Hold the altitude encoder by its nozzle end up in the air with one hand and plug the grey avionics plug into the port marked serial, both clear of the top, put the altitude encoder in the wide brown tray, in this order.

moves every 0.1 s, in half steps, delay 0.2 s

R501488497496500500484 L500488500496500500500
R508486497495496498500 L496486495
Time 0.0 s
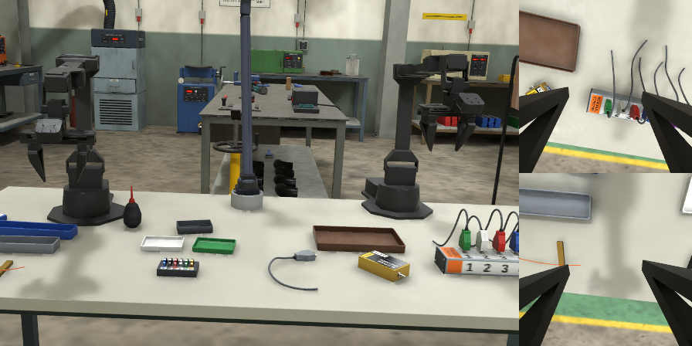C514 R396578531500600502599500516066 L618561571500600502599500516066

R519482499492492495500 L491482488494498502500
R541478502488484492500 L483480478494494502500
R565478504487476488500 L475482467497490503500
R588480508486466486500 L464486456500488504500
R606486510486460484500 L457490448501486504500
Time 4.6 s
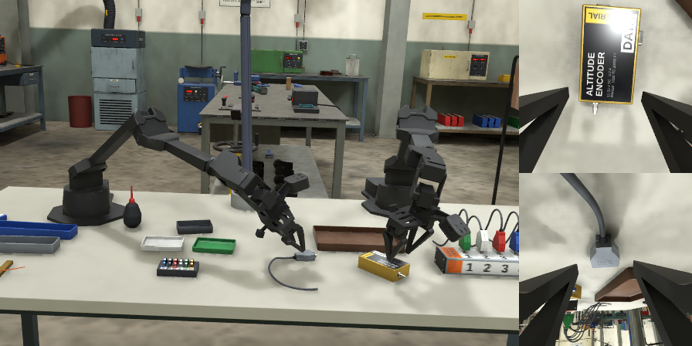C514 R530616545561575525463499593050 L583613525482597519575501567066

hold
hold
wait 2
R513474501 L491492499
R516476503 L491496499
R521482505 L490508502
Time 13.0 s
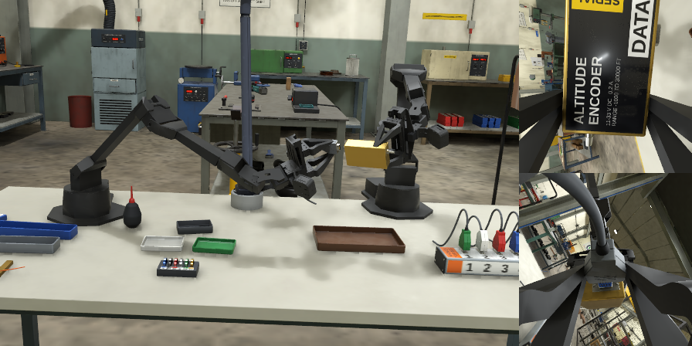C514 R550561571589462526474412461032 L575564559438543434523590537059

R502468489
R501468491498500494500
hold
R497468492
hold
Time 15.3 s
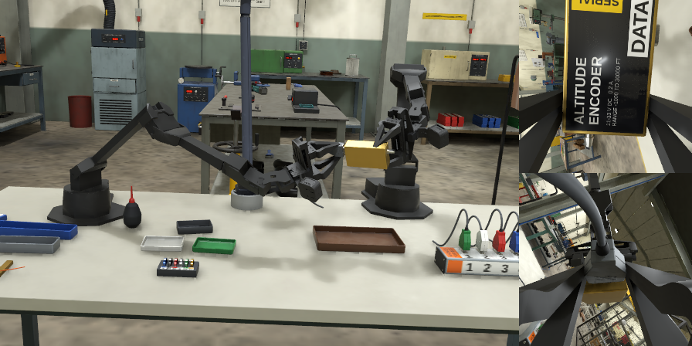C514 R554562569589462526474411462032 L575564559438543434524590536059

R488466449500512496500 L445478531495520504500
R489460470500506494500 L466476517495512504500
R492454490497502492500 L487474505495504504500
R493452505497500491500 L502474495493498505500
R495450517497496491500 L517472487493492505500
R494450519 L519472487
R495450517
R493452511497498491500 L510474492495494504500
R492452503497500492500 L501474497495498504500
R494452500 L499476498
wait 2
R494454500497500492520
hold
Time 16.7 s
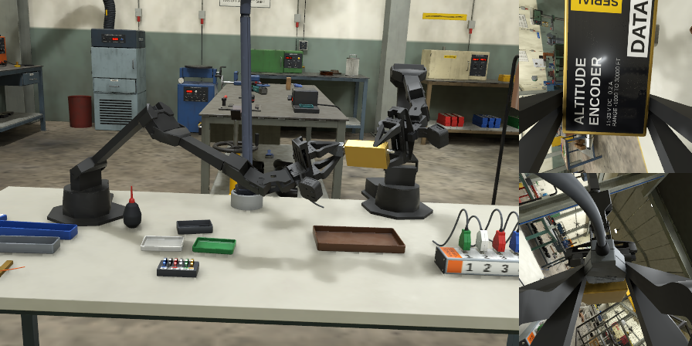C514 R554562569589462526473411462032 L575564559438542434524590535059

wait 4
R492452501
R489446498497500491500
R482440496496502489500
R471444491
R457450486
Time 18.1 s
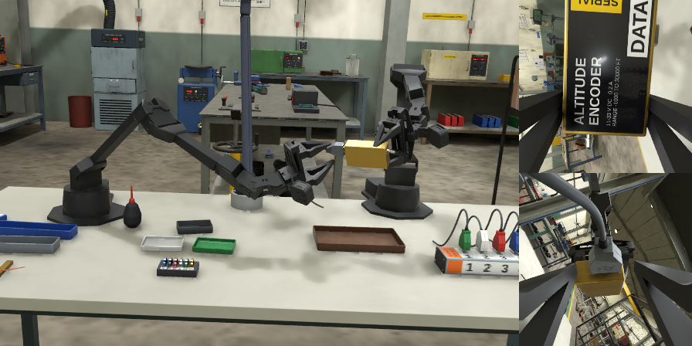C514 R547564567589462527473411462052 L575564559438542433524590535059

R401414439495500491500 L500480511515486501500
R415414448 L501488515522482501500
R430420460 L504496516525482499500
R452432479495500493500 L505506513526480497500
R470442494 L505512513528480496500
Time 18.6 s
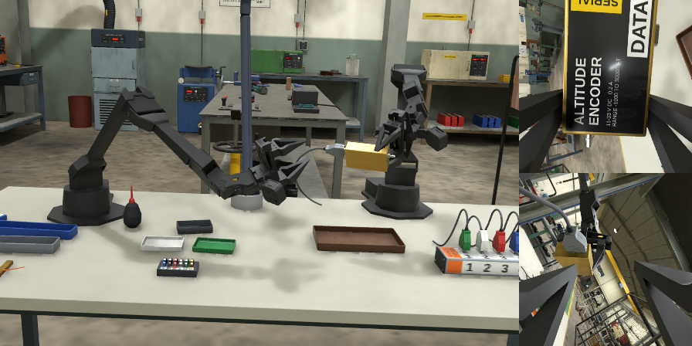C514 R531560556589462526473411462052 L576567561444551435519584551059

R482448502 L505518513530480495500
R487450505 L505522513531480497500
L504528511533480496500
L504532511533480496500
L504536511533480498500
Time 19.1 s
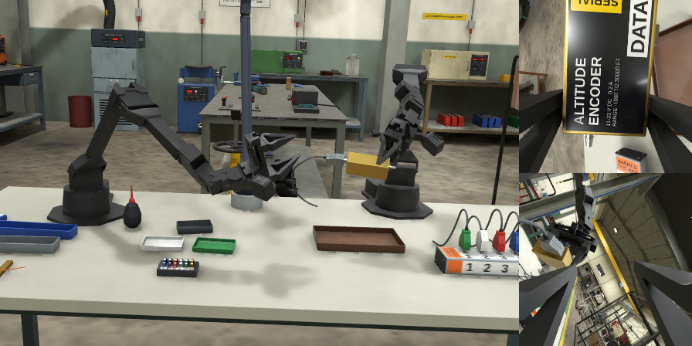C514 R526557552589462526473411462052 L577575565454568443510567573059

L504542511533480498500
L506554517535478498500
L506564521537478497500
L505570524537478497500
L505574526540478498500
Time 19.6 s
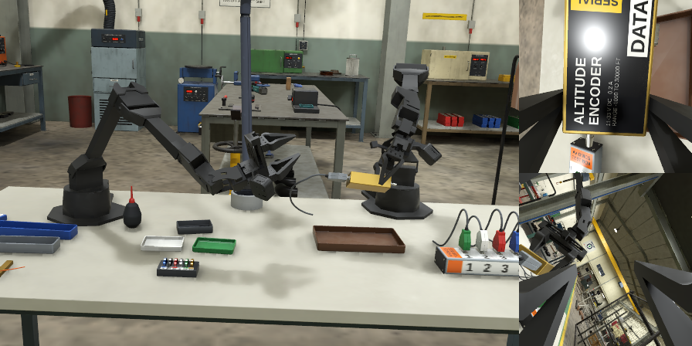C514 R526557552589462526473411462052 L580588569465584460496542591059

L508576523540478498500
L510576520538476499500
L511572517536476499500
L510564515532478499500
L508548510523482500500
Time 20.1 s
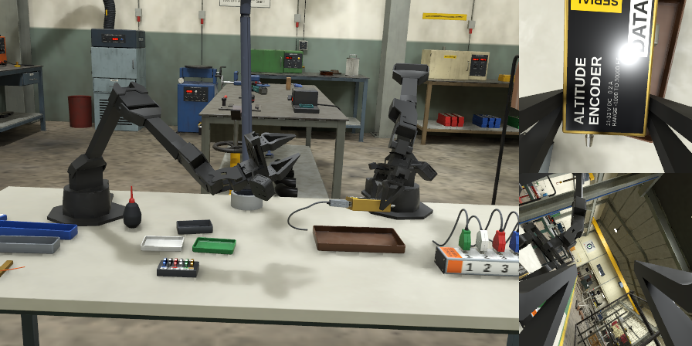C514 R526557552589462526473411462052 L581604574471594480482515597059

L505532507515488501500
L501516502509492501500
hold
hold
hold
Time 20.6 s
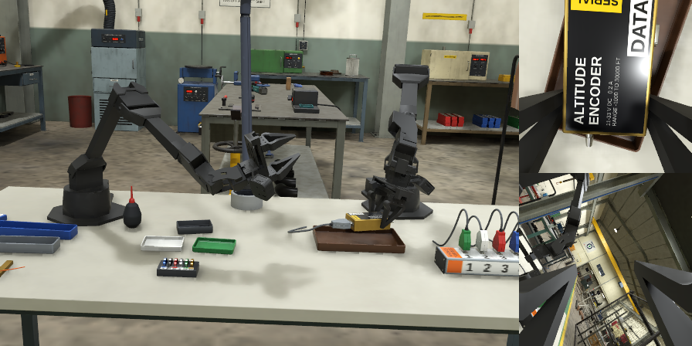C514 R526557552589462526473411462052 L582612577473596491474501597059

L502498493
L501502491496500501500
L501512491
L504522492
L504528494
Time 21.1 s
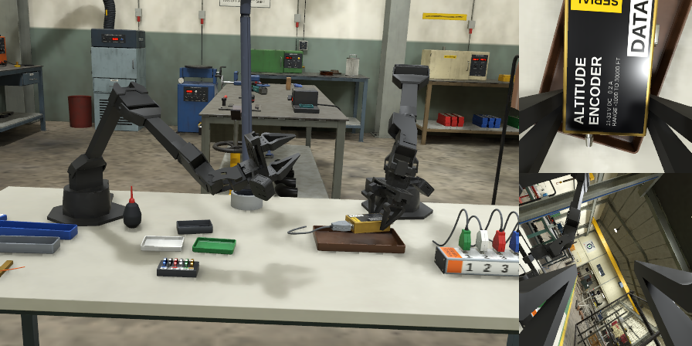C514 R526557552589462526473411462052 L582614577474596492473500596059

L505532496
L504530494
L502524495
L502518493
L500510496
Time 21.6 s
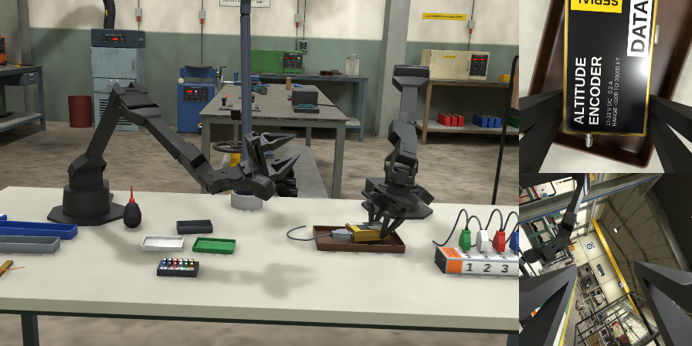C514 R526557552589462526473411462052 L583620577474596492474501597059

L500506496
hold
hold
hold
L501498497499500503510
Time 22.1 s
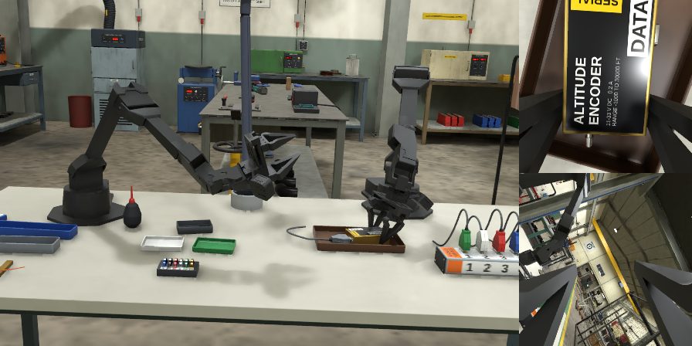C514 R526557552589462526473411462052 L583623577473596492474501597059

hold
L503494497
L502486495496498501500
L503474490
L505456485494498500500
L509434484492498501500
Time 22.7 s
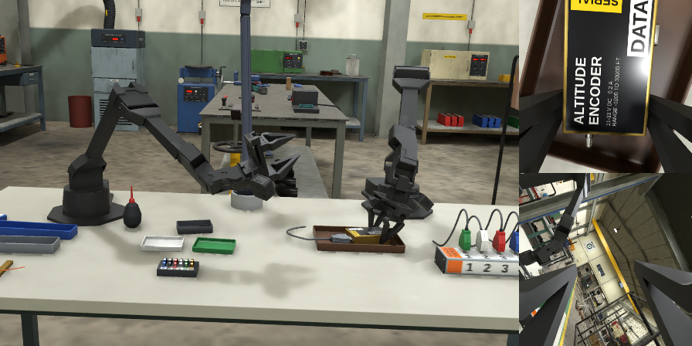C514 R526557552589462526473411462052 L583623577473596492474501597066

L511414483
L514394486
L514380491
L514372491
L512376493
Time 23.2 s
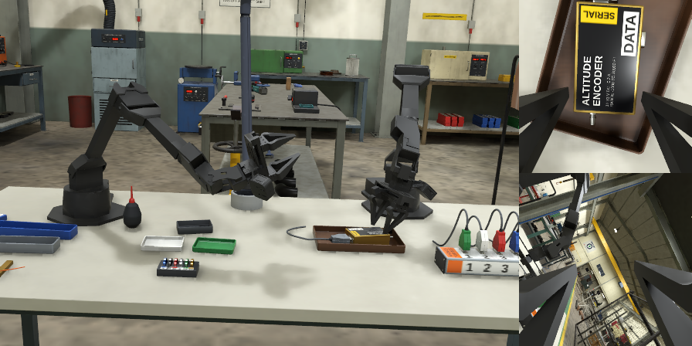C514 R526557552589462526473411462052 L584612577473596492474501597066

L509394495
L506418493
L504444492
L503462490
hold
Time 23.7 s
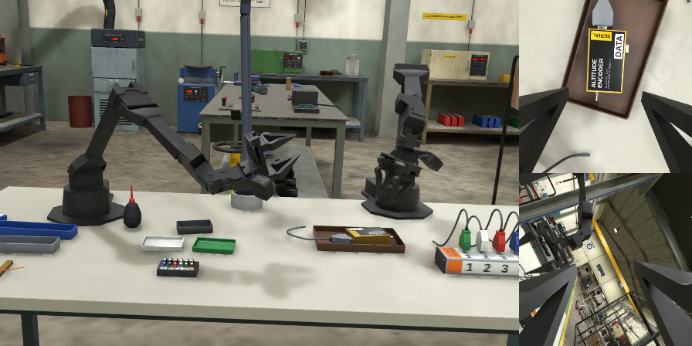C514 R526557552589462526473411462052 L586595578473596492474501597066

hold
hold
hold
hold
hold
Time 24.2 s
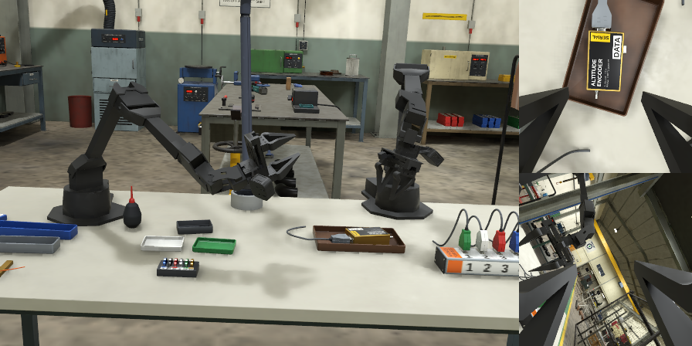C514 R526557552589462526473411462052 L586593578473596492474501597066

hold
hold
hold
hold
hold
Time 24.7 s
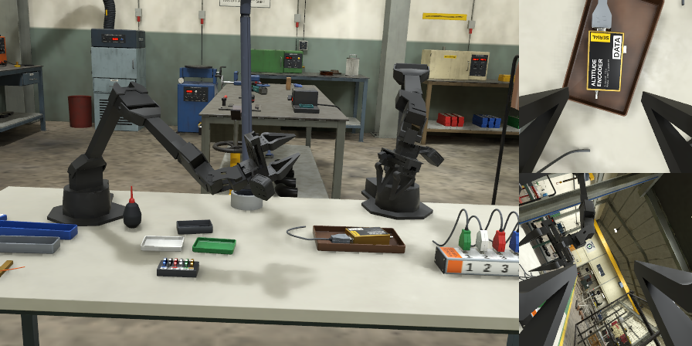C514 R526557552589462526473411462052 L586593578473596492474501597066

done
